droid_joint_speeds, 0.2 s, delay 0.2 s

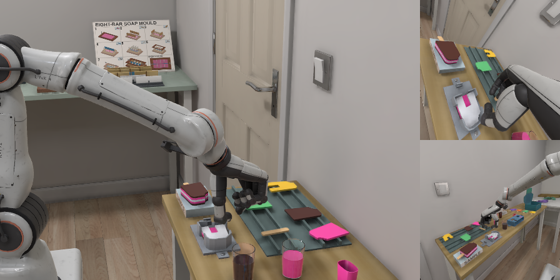R joints 13 -3 120 28 50 -90, 561 1 934, 5 -3 -100, 80 60 2, 13, tips 24 41 155, 25 89 157, 9 61 105, -14 57 94, -30 55 85. Torso joints 395. Base. Camera 247 -1126 1538, 21 92 -33, 98 -22 0

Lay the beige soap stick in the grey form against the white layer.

[0.05, 0.41, -0.47, -0.15, 0.58, -0.78, 0.95, -0.002, 0.018, 0.000, 0.000, 0.000, 0.000, 0.000, 0.000, 0.000, 0.000, 0.000, 0.000, 0.000, 0.000, 0.000, 0.000, 0.000, 0.000, 0.00]
